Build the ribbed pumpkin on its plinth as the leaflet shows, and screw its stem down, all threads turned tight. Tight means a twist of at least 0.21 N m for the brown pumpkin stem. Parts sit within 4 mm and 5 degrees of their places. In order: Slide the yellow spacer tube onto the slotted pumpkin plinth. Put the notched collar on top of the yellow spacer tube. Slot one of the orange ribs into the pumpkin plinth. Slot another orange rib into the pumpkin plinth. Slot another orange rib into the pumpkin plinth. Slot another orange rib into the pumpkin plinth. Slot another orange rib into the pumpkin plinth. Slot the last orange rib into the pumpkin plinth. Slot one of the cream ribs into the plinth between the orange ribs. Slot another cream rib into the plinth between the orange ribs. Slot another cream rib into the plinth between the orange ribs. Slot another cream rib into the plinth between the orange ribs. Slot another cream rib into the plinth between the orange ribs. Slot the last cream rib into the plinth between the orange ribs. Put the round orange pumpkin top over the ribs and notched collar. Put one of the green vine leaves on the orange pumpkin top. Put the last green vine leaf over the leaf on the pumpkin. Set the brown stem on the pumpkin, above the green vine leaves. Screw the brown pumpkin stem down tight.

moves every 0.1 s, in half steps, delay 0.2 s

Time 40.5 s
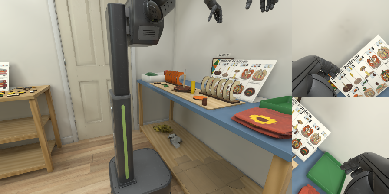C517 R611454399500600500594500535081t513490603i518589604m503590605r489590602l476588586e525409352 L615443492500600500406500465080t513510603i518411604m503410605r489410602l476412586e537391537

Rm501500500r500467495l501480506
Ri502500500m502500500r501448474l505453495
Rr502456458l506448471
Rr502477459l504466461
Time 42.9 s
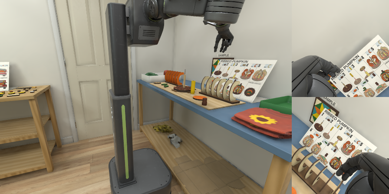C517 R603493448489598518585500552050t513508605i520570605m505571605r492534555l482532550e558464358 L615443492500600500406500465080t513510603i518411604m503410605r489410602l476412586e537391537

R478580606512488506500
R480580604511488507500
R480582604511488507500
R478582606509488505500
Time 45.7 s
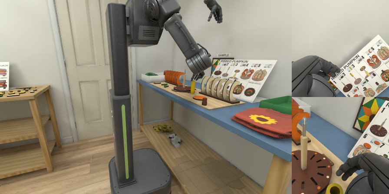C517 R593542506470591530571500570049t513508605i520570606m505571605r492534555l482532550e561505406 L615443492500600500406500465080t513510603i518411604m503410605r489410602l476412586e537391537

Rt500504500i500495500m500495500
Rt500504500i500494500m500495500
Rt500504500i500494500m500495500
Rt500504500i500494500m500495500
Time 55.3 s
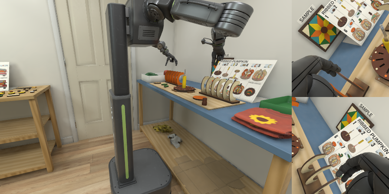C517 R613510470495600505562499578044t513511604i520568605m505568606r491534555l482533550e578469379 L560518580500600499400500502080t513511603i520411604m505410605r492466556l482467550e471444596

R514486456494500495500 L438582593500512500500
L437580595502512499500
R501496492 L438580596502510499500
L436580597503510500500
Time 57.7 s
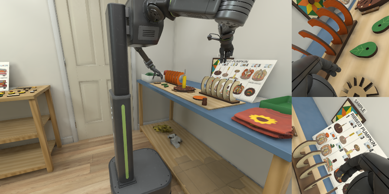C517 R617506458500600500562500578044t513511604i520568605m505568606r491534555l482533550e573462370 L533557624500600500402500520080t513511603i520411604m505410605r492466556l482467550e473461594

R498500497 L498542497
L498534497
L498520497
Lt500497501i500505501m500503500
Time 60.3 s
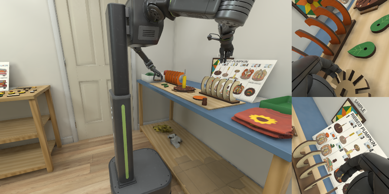C517 R617506458500600500562500578044t513511604i520568605m505568606r491534555l482533550e573462370 L533558622500600500402500520076t513506604i520417605m505416605r492466548l482465544e471463593

L552414414
L554410410
L554410410499498498500
L554412410r499499499
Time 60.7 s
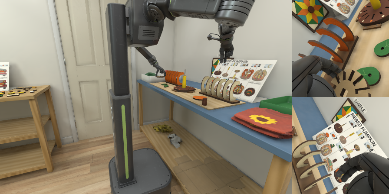C517 R617506457500600500562500578044t513511604i520568605m505568606r491534555l482533550e573462370 L541546610500600501402500520076t513506604i520417605m505417605r492465548l482465543e467454594

L556414409
L560422405
L562430401
L564442397
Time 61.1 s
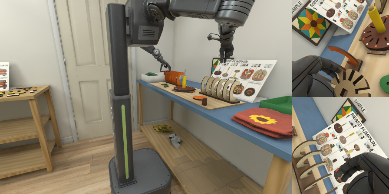C517 R617506457500600500562500578044t513511604i520568605m505568606r491534555l482533550e573462370 L551530594500600501402500519076t513506604i520417605m505417605r491464547l482465543e464449595

L566454393500498500500
L567468387
L570480385
L570488385
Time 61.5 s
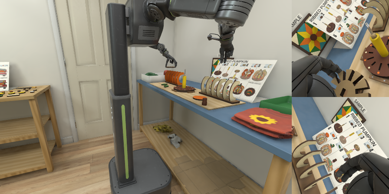C517 R617506457500600500562500578044t513511604i520568605m505568606r491534555l482533550e573462370 L562519576500600501402500519076t513506604i520417605m505417605r491464547l481465543e470452595

L570494385
L565498388
L561498397500498497500
L549498419
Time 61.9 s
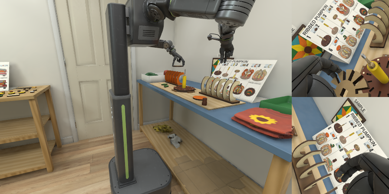C517 R617506457500600500562500578044t513511604i520568605m505568606r491534555l482533550e573462370 L575517555500600501402499518076t513506604i520417605m505417605r491464547l481465543e486461595

L533498444
L515498471
hold
hold
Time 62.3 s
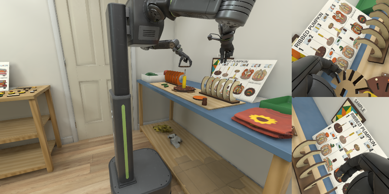C517 R617507457500600500562500578044t513511604i520568605m505568606r491534555l482533550e573462370 L584517540500600501401500517076t513506604i520417605m505417605r491464547l481465543e501469590

hold
hold
hold
hold
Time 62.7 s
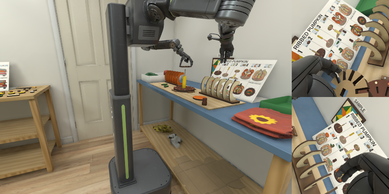C517 R617507457500600500562500578044t513511604i520568605m505568606r491534555l482533550e573462370 L585517538501600501401500517076t513506604i520417605m505417605r491464547l481465543e502470589

hold
L496500501
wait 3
L498502501501500502500
L498508501
L498520501
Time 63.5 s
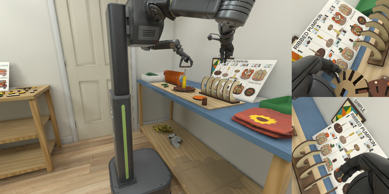C517 R617507457500600500562500578044t513511604i520568605m505568606r491534555l482533550e573462370 L585517538501600501401501517076t513506604i520417605m505417605r491464547l481465543e502470589

L497532500
L497550500t502480502i498512501
L497562500
L497560500
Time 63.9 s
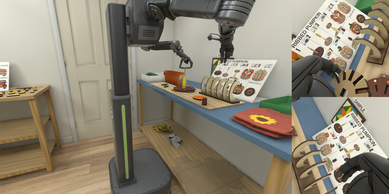C517 R617507457500600500562500578044t513511604i520568605m505568606r491534555l482533550e573462370 L585520539500600501401500517076t513506604i520417605m505417605r491464547l481465543e502471589

L497548500
L497534500
L497524500t499480502i499512502m501509500
hold
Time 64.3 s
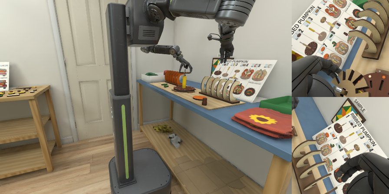C517 R617507457500600500562500578044t513511604i520568605m505568606r491534555l482533550e573462370 L585531539500600501401499517076t514506604i519417605m505417605r491464547l481465543e502475587

hold
hold
hold
L498504501
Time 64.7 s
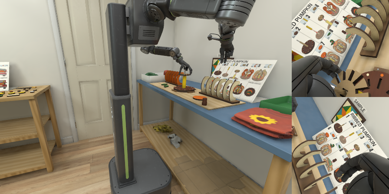C517 R617507457500600500562500578044t513511604i520568605m505568606r491534555l482533550e573462370 L585534539500600501402500517076t513506604i520417605m505417605r491464547l481465543e502477586

L498510501t500486502i499509501m500507500
L497512500t500495501i500503501m500502500
L497508500t500501500i500499500m500499500
Lt500501500i500499500m500499500
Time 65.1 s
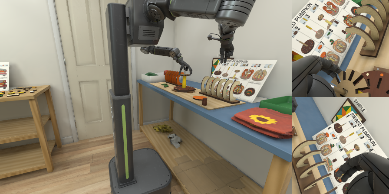C517 R617507457500600500562500578044t513511604i520568605m505568606r491534555l482533550e573462370 L585535539500600501401500517076t513506604i520417605m505417605r491464547l481465543e502477586

Lt500501500i500498500m500498500
L496500501t500501500i500498500m500498500
L496496501t500503499i500495499m500496500r500501501l500500501
L496484501i500497499r500502503
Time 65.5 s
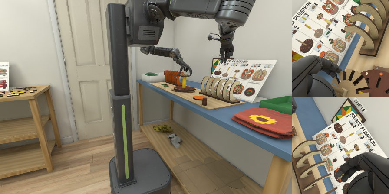C517 R617507457500600500562500578044t513511604i520568605m505568606r491534555l482533550e573462370 L585536539500600501401500517080t513509604i520415605m505415605r491464547l481465543e502478586

L497466500499502498500t500498501i500505501m500504500r500502509l501502507
L498438504499508498500t500491501i500512501m500511500l501502507
L500414513500516500500t500488501i500515501m500512500
L498412540500534503500t500489501i500512500m500512500
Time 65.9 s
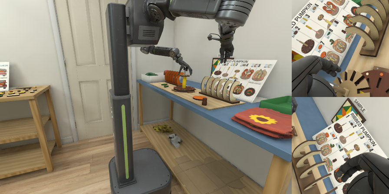C517 R617507457500600500562500578044t513511604i520568605m505568606r491534555l482533550e573462370 L584533539500600501402500517080t513511603i520412605m505412605r491466550l482466544e501477586

L497428571500552503500i500511500m500512500
L497456601498568501500i500511500m500512500
L500480621497574500500t499497498i500512500m500512500
L502504630497578500500t499493499i500512500m500512500
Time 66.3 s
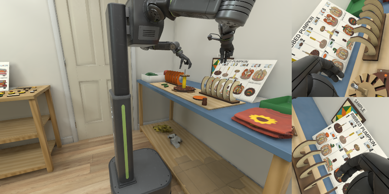C517 R617507457500600500562500578044t513511604i520568605m505568606r491534555l482533550e573462370 L584520545499600502406499535056t513497606i520429605m505427605r491466556l482467550e499467591

L501522628499578498500t500491500i500506500m500505500
L500542617499574498500t500489500i500505500m500505500
L499554600499568498500t500489500m500503500
L499550574499552498500t500489500
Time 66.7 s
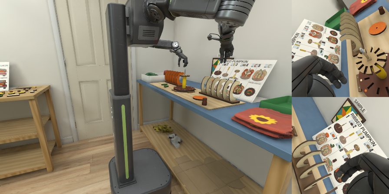C517 R617506457500600500562500578044t513511604i520568605m505568606r491534555l482533550e573462370 L585519567499600501432499574037t512491605i520442606m505441605r491466556l482467550e499463592

L497538548500536500500t500496499i499503499m500503499r500500499
L496522524503520500500t500498500i499500500m500501500
Lt500498500i500500499m500501500
Lt501491498i500503499m500503499r500500499l500500499
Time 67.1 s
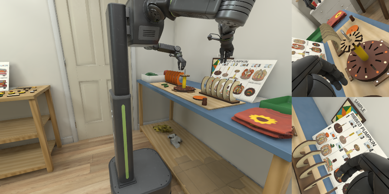C517 R617507457500600500562500578044t513511604i520568605m505568606r491534555l482533550e573462370 L585528582500600499461501592022t513480605i520445605m505444605r491466556l482467550e509468588

Lt500498500i500499500m500499500r501500500l501500500
L499498498500500500500t500499500m500499500
Lr500500501l500500501
hold
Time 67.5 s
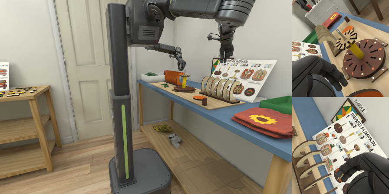C517 R617506457500600500562500578044t513511604i520568605m505568606r491534555l482533550e573462370 L585529583500600500465500594015t513475604i520447604m505446604r491466555l482467550e510468587

L497500500
L497510500e508498497
L497522500
L497536500
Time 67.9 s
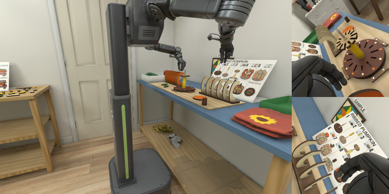C517 R617507457500600500562500578044t513511604i520568605m505568606r491534555l482533550e573462370 L585529583500600500465500594019t513477604i519445605m505445605r492466556l482467550e510469587

L497544500t500497500i500502500m500502500
L497544500t500495500i500504500m500504500
L498534497m500504500
L496520498t500496500i500504500m500504500
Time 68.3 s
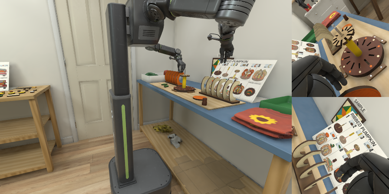C517 R617507457500600500562500578044t513511604i520568605m505568606r491534555l482533550e573462370 L585535583500600500465500594019t513476604i519445605m505445605r491466556l482467550e512470585

L498508497t500496500i500504500m500504500
Lt500496500i500504500m500504500
Lt500496500i500505500m500505500
Lt500496500i500505500m500505500
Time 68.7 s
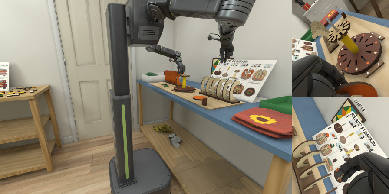C517 R617506457500600500562500578044t513511604i520568605m505568606r491534555l482533550e573462370 L585539583500600500465500594008t513471604i519450605m505450605r491466556l482467550e513472584

Lt499500500i500505500m499500500
Lt500492497i500503498m500503498l500500499
L497498500t502477489i498509495m499509494r500500498l501500498
L498488501t505465480i496515492m499516491
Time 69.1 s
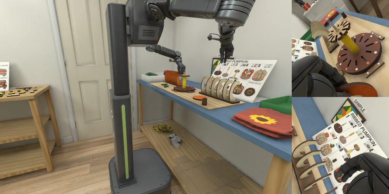C517 R617506457500600500562500578044t513511604i520568605m505568606r491534555l482533550e573462370 L585539583500600500465500594003t513470605i520454606m505453606r491466556l482467550e513472584

L500476500t506464478i496518491m498517490r500500497l501500498
L502456499l501500498
L509438498500496500500i493516492r500500498
L529416498500490500500i495517491r500500498l500500498
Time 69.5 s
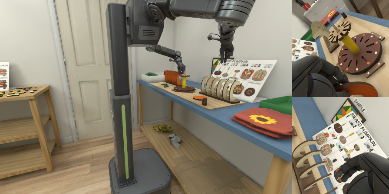C517 R617507457500600500562500578044t513511604i520568605m505568606r491534555l482533550e573462370 L585538583500600500465500593000t513467604i523455605m505454604r492467554l483467548e513472584

L552400492499482498500i497518490r500500498l500500498
L568394480499472498500e531456501
L571400460499460498500r500500498l500500498
L557424430500444497500
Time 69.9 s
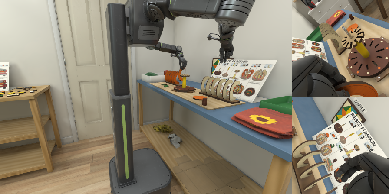C517 R617506457500600500562500578044t513511604i520568605m505568606r491534555l482533550e573462370 L590525583500600500460500591000t513466604i520454605m506454604r492467551l482467546e513467586

L540454398502432496500
L524478375501424494500t505466479r500499498l500499499
L516490364499420493500
L512496359499420493500
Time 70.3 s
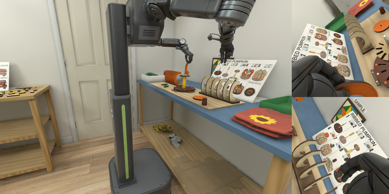C517 R617507457500600500562500578044t513511604i520568605m505568606r491534555l482533550e573462370 L601511572501600502433499575000t513466604i519454605m506454604r492467550l482467544e513461588

L514500358499420493500
L514502358501420492500e565522463
L510506363502420493500
L492524375502422493500
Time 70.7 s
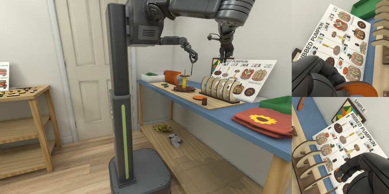C517 R617506457500600500562500578044t513511604i520568605m505568606r491534555l482533550e573462370 L604510548502600504406500535000t513466604i519454605m506454604r492466548l482466544e514461588

L470548386502426493500e576542428
L450570412504440495500e563518441
L439578438503454498500e563476454
L443568466502470499500e549458472
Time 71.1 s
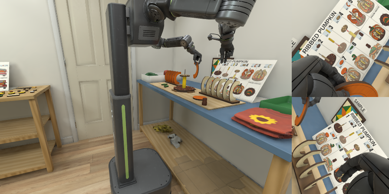C517 R617507457500600500562500578044t513511604i520568605m505568606r491534555l482533550e573462370 L603514526503600506401503488000t513466604i519454605m506454604r492466548l482466544e528468577

L458552485500482500500e535464480
L475528497e519480488
L487512500501496502500
hold
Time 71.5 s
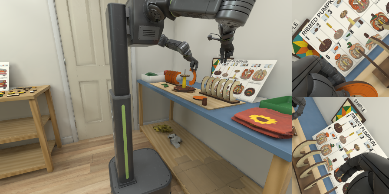C517 R617507457500600500562500578044t513511604i520568605m505568606r491534555l482533550e573462370 L594527517503600508406506466000t513466604i519454605m506454604r492466548l482466544e536463571

hold
hold
L493508511498506501500e496488508
L487520523498510501500e492478516
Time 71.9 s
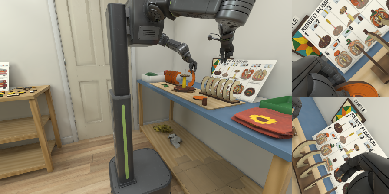C517 R617507457500600500562500578044t513511604i520568605m505568606r491534555l482533550e573462370 L593528517502600509407505465000t513466604i519454605m506454604r492466548l482466544e538462570

L485528527498510501500e486488518
L486528524500508500500e487496515
L489520516
L495508506500502500500
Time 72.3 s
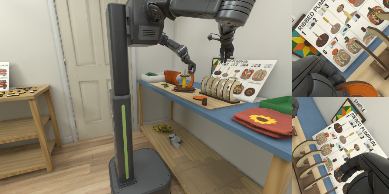C517 R617507457500600500562500578044t513511604i520568605m505568606r491534555l482533550e573462370 L591532520502600508405504469000t513466604i519454605m506454604r492466548l482466544e536460572

hold
hold
L497500500
L497504500499502498500
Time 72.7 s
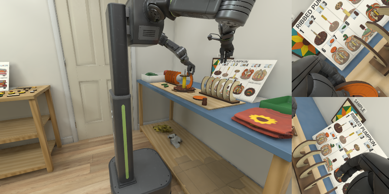C517 R617507457500600500562500578044t513511604i520568605m505568606r491534555l482533550e573462370 L591534521502600508405504471000t513466604i519454605m506454604r492466548l482466544e535460573

L498510501
L498516501
L498512501
hold
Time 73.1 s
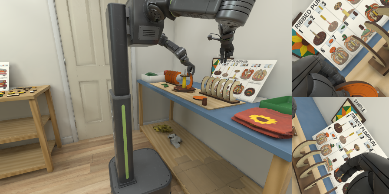C517 R617507457500600500562500578044t513511604i520568605m505568606r491534555l482533550e573462370 L591535521502600507404505471000t513466604i519454605m506454604r492466548l482466544e535461573

hold
hold
L495500504496500498500
L495502509493500498500
L494504512490500497500
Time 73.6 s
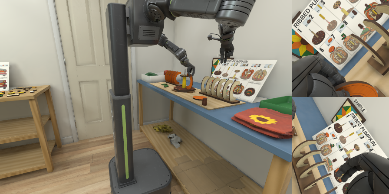C517 R617507457500600500562500578044t513511604i520568605m505568606r491534555l482533550e573462370 L591536521503600507404505471000t513466604i519454605m506454604r492466548l482466544e535462573

L493506513490500497500t503473486i498514494m498513493r500499499l500499499
Lt501490496i500505498m499505498r500499500l500499500
L496504505496500498500t500501500i500499500m501500500r500501500l500500501
Lt500501500i499499500m502499500r500501500l500501501
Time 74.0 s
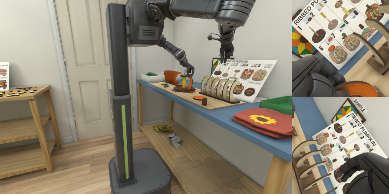C517 R617507457500600500562500578044t513511604i520568605m505568606r491534555l482533550e573462370 L590537523504600502404505471000t513466604i519453605m505454605r492465548l482466543e532462575

Lt500501500i499498500m501498500l500501500
Lt500501500i499498500m500498500
L497500500t500506500i500494500m500494500r500500501l500500501
Lt500508500i501494500m500494500r500500503l501501502
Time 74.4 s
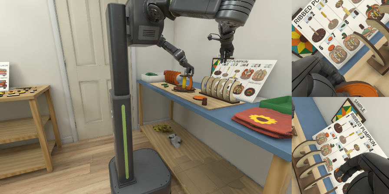C517 R617507457500600500562500578044t513511604i520568605m505568606r491534555l482533550e573462370 L590538523505600501404505471005t513469604i519451605m507452605r492466548l481466544e531463576

L497498500t500506500i501496500m499495500r500500506l501501504
L497484500l500500503
L496466501l500500502
L495440504502502499500r500500502l500500501e497462515
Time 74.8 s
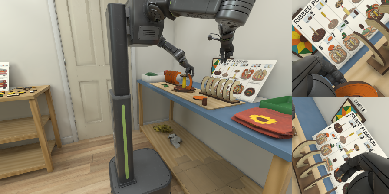C517 R617507457500600500562500578044t513511604i520568605m505568606r491534555l482533550e573462370 L590538523505600501404505471017t513476604i519446605m506446605r492467552l482467547e531463576

L494416505500508500500t500501500i500499500m500499500l501501502e493444521
L494394515501518502500r500500502l500500501e479428532
L492384529504530502500l500500502e461418541
L489404561505546504500e427416556
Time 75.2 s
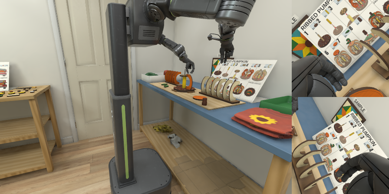C517 R617507457500600500562500578044t513511604i520568605m505568606r491534555l482533550e573462370 L590527524505600501404505474018t513476604i520445605m505445605r492467555l482468549e530457578

L484434593508562504500
L481466619508570504500
L479484630507574502500
L480494627506570501500e409466530
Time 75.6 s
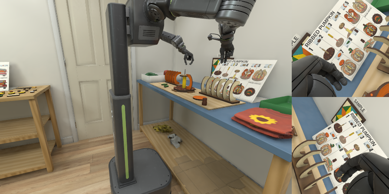C517 R617507457500600500562500578044t513511604i520568605m505568606r491534555l482533550e573462370 L588511535503600504400503504019t513477604i520445605m506445605r492466556l482467550e519443588

L482496618506564498500e429480520
L486504612508560497500e447506513
L486514609508560497500e454542513
L483526612506562495500e472554506
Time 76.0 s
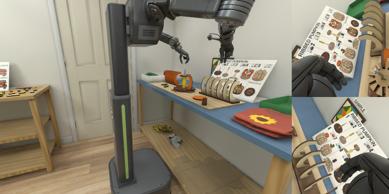C517 R617506457500600500562500578044t513511604i520568605m505568606r491534555l482533550e573462370 L585511557505600507410501544019t513477604i520445605m506445605r492466556l482467550e502437594

L481542613505566496500e493556501
L480556612505568494500
L482568600505564494500
L485568585505556494500
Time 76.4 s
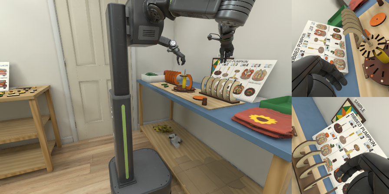C517 R617506457500600500562500578044t513511604i520568605m505568606r491534555l482533550e573462370 L583516578509599508434500575019t513477604i520445605m506445605r492466556l482467550e496444596

L488554563504542495500
L492536542504528495500
L495516519503514498500
hold
